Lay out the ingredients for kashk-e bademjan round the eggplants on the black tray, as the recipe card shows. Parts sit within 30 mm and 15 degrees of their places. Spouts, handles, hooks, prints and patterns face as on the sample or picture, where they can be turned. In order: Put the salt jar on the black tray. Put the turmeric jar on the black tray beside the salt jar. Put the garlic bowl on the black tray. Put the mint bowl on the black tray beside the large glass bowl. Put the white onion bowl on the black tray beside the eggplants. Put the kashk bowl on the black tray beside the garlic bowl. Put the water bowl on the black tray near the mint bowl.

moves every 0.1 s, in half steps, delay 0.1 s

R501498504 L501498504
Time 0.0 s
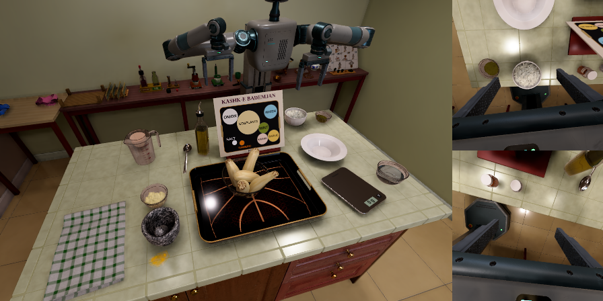C540 R488624538500600500407500463128e423592579 L609629532500600500407500463128e680578577

R501494504e502500495 L501494504
R501482504e502488495 L501482504e497484499
R501464504e502472495 L501464504e497468499
R501444504e507466489 L501444504e497452499
R501432504e509462484 L501432504e496442500
R501436504e507460485 L501436504e496444500
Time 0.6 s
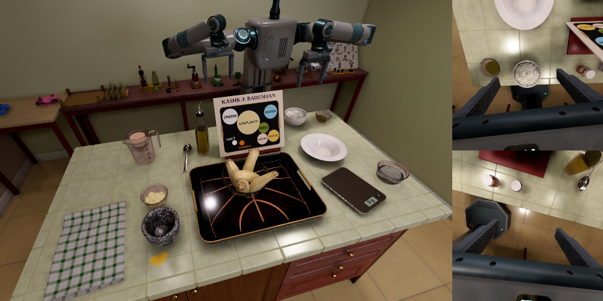C540 R488618538500600500407500463128e424587578 L609623532500600500407500463128e680571577

R501444504e505460490 L501446504e495450498
R501450502e502460495 L501452502e497454497
R501448502e502454495 L501448502e497452497
R501444504e501448497 L501444504e497446499
R501446504e501448497 L501446504e497448499
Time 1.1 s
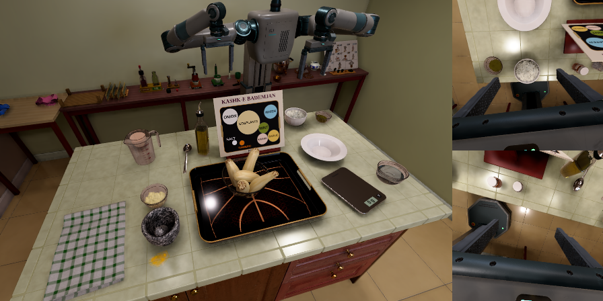C540 R488607538500600500407500463128e424577577 L609612532500600500407500463128e680560577

R501456504e496442508 L502458506e499456498
Re496458508
hold
hold
hold
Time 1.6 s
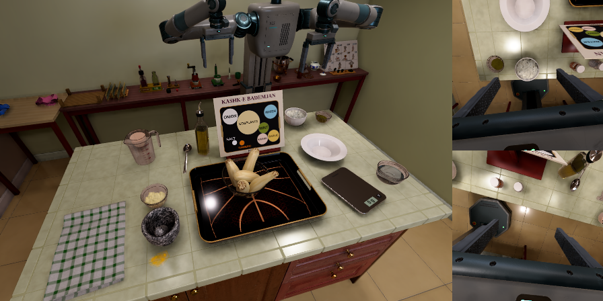C540 R488601538500600500407500463128e423569579 L609606533500600500407500463128e680554577

R511512500
R520532497497504499500
R533560490495516498500 L501496504
R543582484490528497500
R550598479489538498500
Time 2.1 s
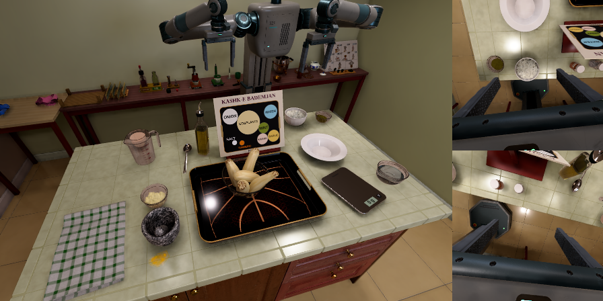C540 R491607536501600499405500468128e424570579 L609605532500600500407500463128e680554577

R551608477484542497460
R549612476484546497460
R547614476482548498465
R546614479482548498500
R544614482481548501500
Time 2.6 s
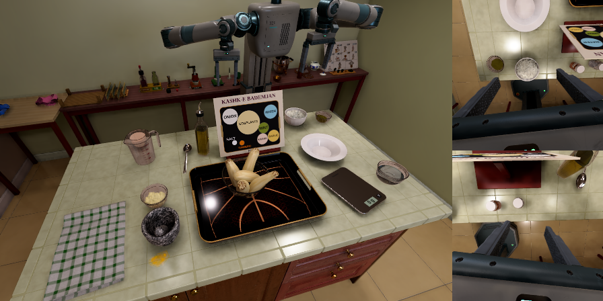C540 R501630531500599489400499498078e427580574 L609605532500600500407500463128e680554577

R542614482481548501500
R543614484482548502500e549622465
R541612485484544504500
R538606488486540503500
R533586492491528503500
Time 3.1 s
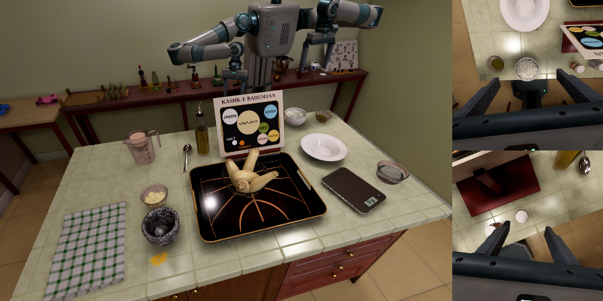C540 R509653527493597479405500531078e436602568 L609605532500600500407500463128e680554577

R525564497
R515536501496506501500
hold
hold
hold
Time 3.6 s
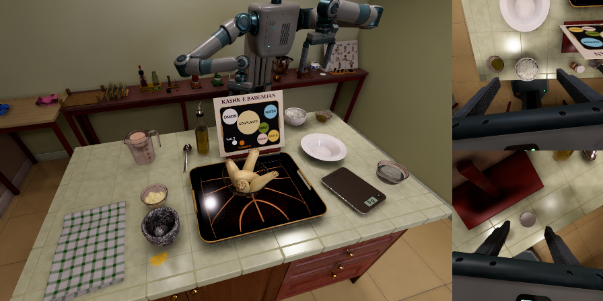C540 R513664526489597476408500540078e440610567 L609605532500600500407500463128e680554577

hold
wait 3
R502496506
hold
hold
hold
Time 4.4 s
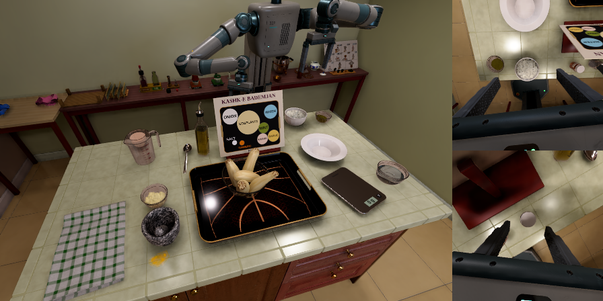C540 R513664526490596476408500540078e440610567 L609605532500600500407500463128e680554577

hold
R499514498
R497532492
R494562485
R491582480
R491592480
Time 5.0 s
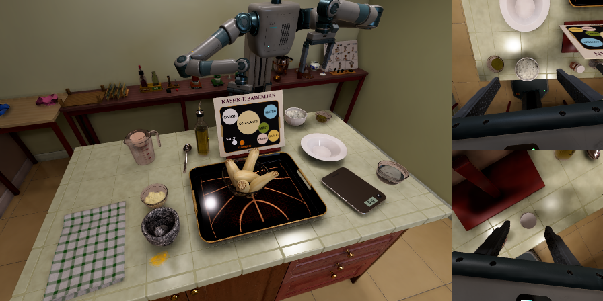C540 R513670524490597476408500540078e440613568 L609605532500600500407500463128e680554577

R491588480500500500500
R492572484
R494554489
R498532494
hold
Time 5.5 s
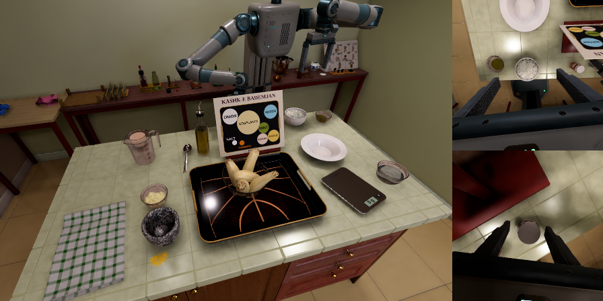C540 R511686520490597477408500540078e440617571 L609605532500600500407500463128e680554577

R501504502
R501500502500500500460
R501498502500500500460
R501496502500500500460
R501496502500500500460
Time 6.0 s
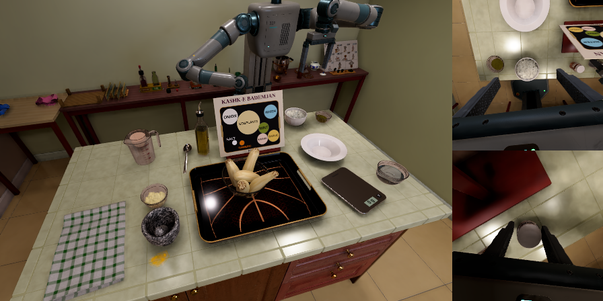C540 R511688520490597477408500540047e441617571 L609605532500600500407500463128e680554577

R501496504500500500490
R501496504500500500490
R501496504498500501490
hold
hold
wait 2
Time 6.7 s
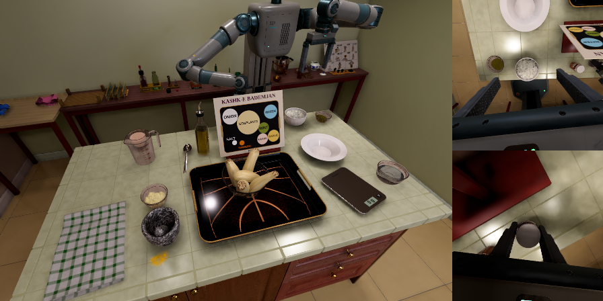C540 R511688520490597476408500540047e440617571 L609605532500600500407500463128e680554577

hold
R501480502
R501462502
R500432504
R499410509
R495384510
R491366512
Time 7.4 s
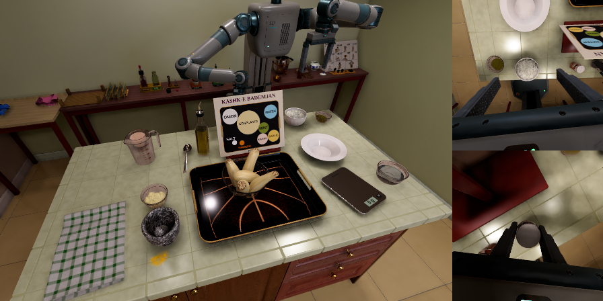C540 R511677520490596476408500540047e439611569 L609605532500600500407500463128e680554577

R486356509e487444481
R483352506
R477352502502502499500e485426482
R471354496e486414484
R461358487500504500500e480408492
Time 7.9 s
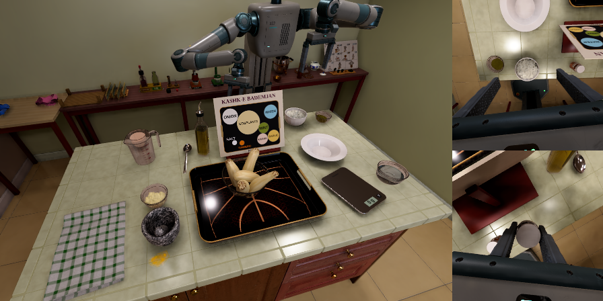C540 R507649521490597476408500540047e435597566 L609605532500600500407500463128e680554577

R451362477500506500500e477414502
R439372463500506500500e479426508
R431382451500506500500
R422398437500506500500
R417410424498506501500
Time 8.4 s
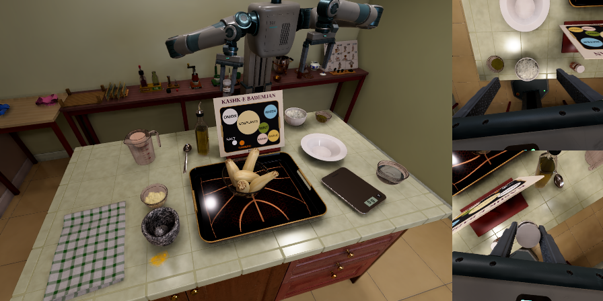C540 R496623514489597477410500543047e431582567 L609605533500600500407500463128e680554577

R412428411498506501500
R415444401498506501500e509486484
R427466395499506503500
R450486393499506503500e531506457
R489514400e545518443
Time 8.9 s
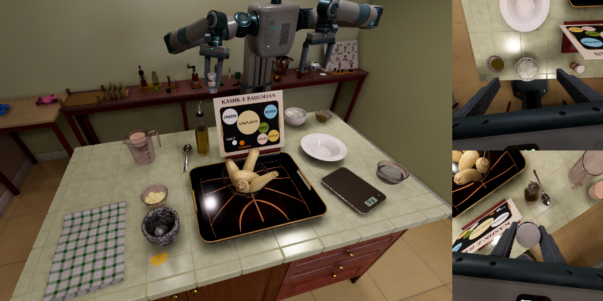C540 R480611495489597478412500547047e433580564 L609605532500600500407500463128e680554577

R524536408496504501500e555524435
R558560419496504501500e559524434
R576576423496506501500e568534430
R578588422498506501500e571540433
R570594419498506501500
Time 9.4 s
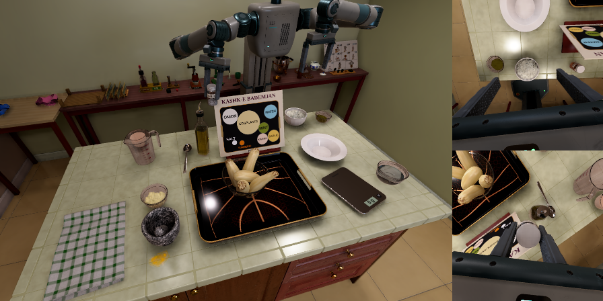C540 R486621476488597478413500550047e444585552 L609605532500600500407500463128e680554577

R550594416
R531586416
R515568431
R505548449
R502526471
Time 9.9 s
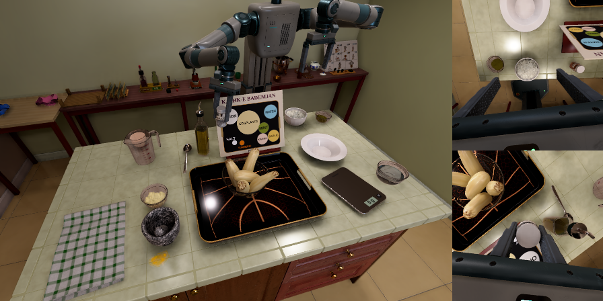C540 R493638460487597479415500552047e456592543 L609605532500600500407500463128e680554577

hold
hold
hold
hold
hold
B499497502
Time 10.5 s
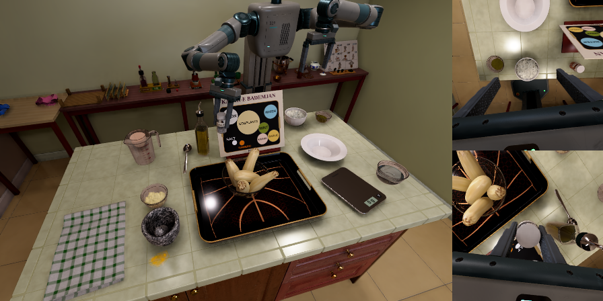C540 R494640457487597478415500552047e457592542 L609605532500600500407500463128e680554577

B498491506
B497484511
R497498503500502500500 B496477516
B495471520
B495465524
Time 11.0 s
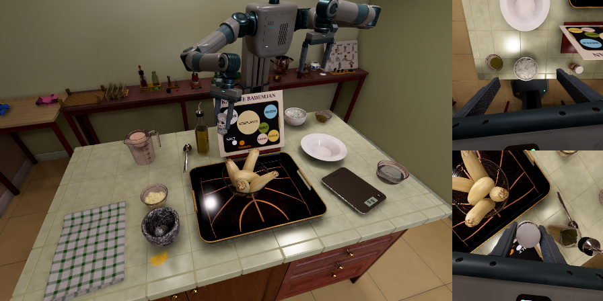C540 R494640453488597478413500549047e453592535 L607605533500600500408500460128e674554580

B494459527
R501496502 B493454531
B492450535
B492446537
B491443539
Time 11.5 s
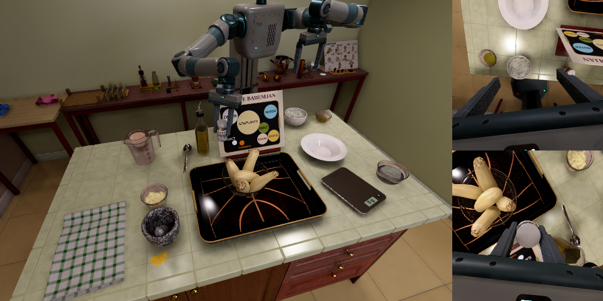C540 R495640440490597477408500539047e445592516 L598605532500600500414500450128e659554587

B491440542
B491437544
B491435544
B490435544
B490435545
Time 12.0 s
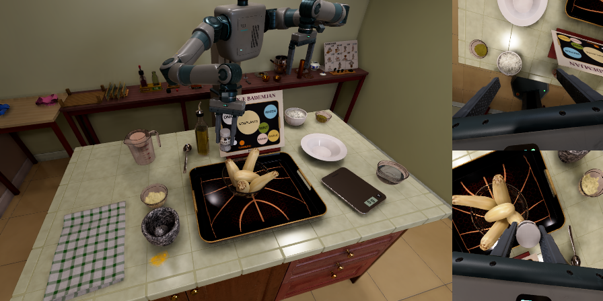C540 R499640422494597475403500524047e438592489 L586605529500600500423500437128e638554593

B491435545
B491436544
B491439542
B491441540
B492444538
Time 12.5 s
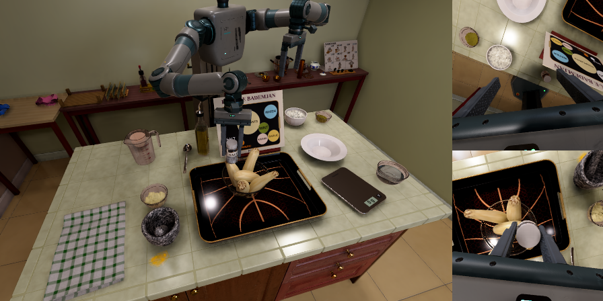C540 R507641404498597475400500508047e436592461 L575605524500600500434500425128e616554596

B492448536
B493453533
B493458530
B494463526
B495469522
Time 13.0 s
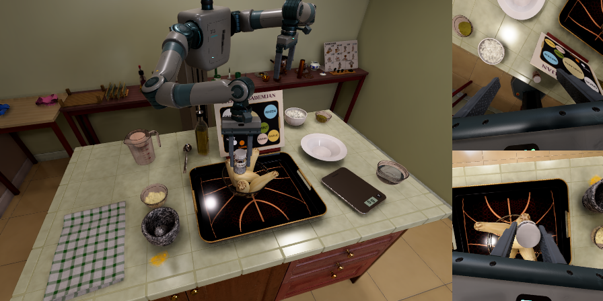C540 R514641392501597475400500495047e437592441 L567605520500600500444500417128e600554597

B496475517
B496481513
B498487508
B499494504
hold
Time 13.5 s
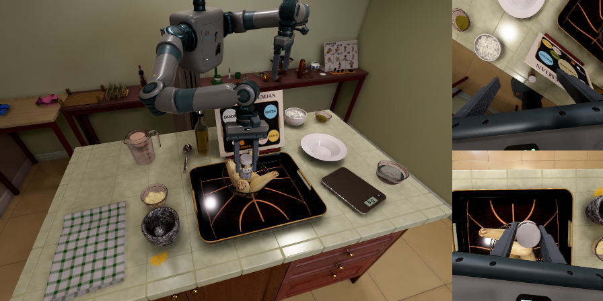C540 R518640387503597475400500490047e437592433 L564605517500600500448500414128e594554596

hold
hold
hold
hold
hold
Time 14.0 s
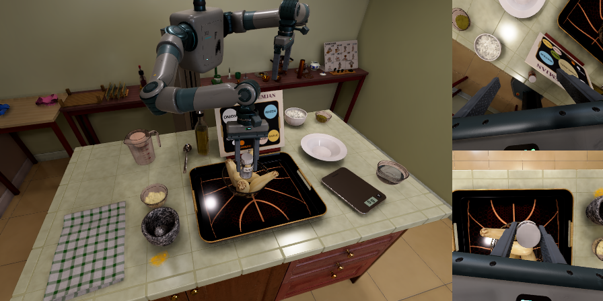C540 R518640388502597475400500490047e437592433 L564605518500600500448500414128e594554596

hold
hold
hold
hold
hold
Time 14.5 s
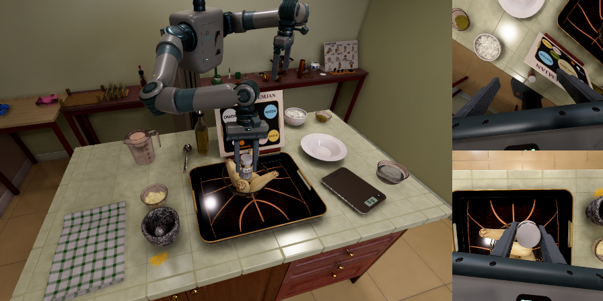C540 R518640387503597475400500490047e437592433 L564605517500600500448500414128e594554596

hold
R489500493
R480506480
R465514462500502500500
R452526450500506500500
R439546439500510500500
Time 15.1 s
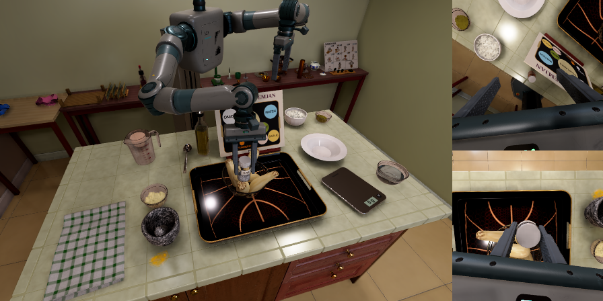C540 R515642383502597475400500491047e435592433 L564605517500600500448500414128e594554596

R435568434498512501500
R434586437498514501500
R439598444497514499500
R444600452497514499500
R451594460
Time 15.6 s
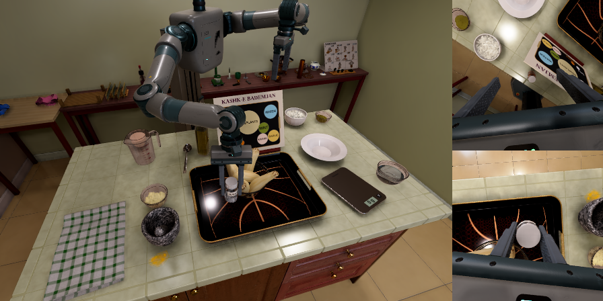C540 R503658370500597475400500500047e430596434 L564605517500600500448500414128e594554596

R464574471498506501500
R474552482
R484528491
hold
hold
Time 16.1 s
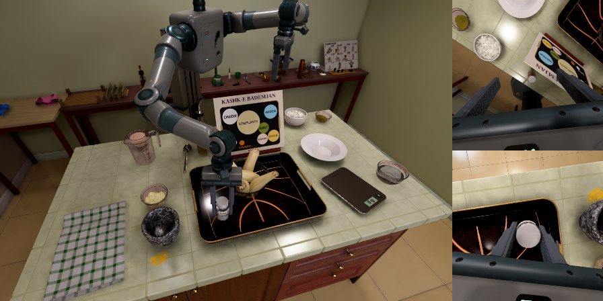C540 R497671365499597474400500503047e430600435 L564605517500600500448500414128e594554596

hold
hold
R500508504
R500522504500502500500
R498542505
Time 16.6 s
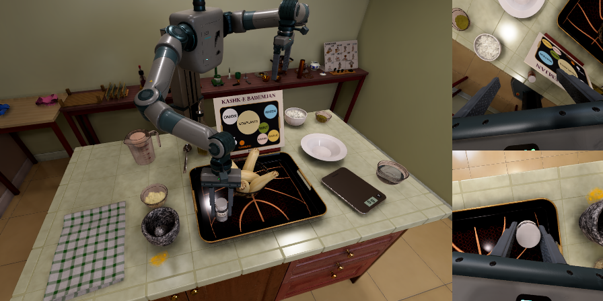C540 R496673365499597474400500503047e430600435 L564605517500600500448500414128e594554596

R497554503
R499556503
R500550504
R500538504
R500526504500500500517
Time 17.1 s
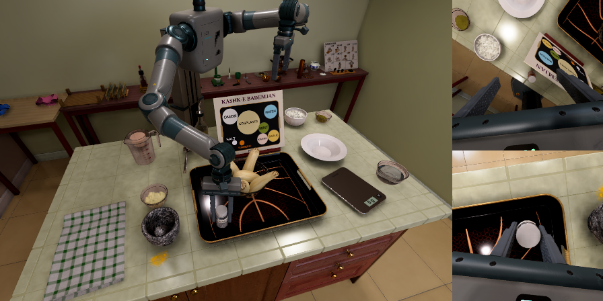C540 R496684364499597474400500504047e432605437 L564605517500600500448500414128e594554596

R500514504
R500506504
hold
hold
hold
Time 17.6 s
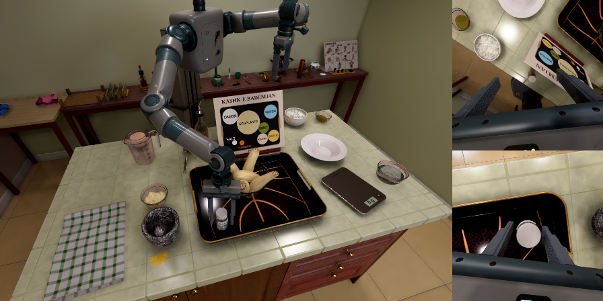C540 R496687365499597475400500504064e433606437 L564605517500600500448500414128e594554596

hold
R498480507 L490510512500502500500e502494506
R499462513 L479522523499506498500e502484510
R499432520 L464540537497514497500e507494519
R500412528 L453556547495526493500
R498404529 L448568551493536492500
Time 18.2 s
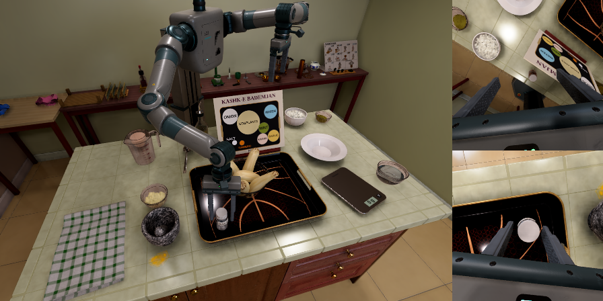C540 R496679367499597474400500504064e429602436 L560611521502600499443500418128e595553599

R492410531 L448576551491544493460
R471424536504500500500 L451582546490546491460
R446436545508500499500 L451586541490548491468
R423450552513500500500 L454590536488548491500
R409462555515500499500 L456592531489548493500
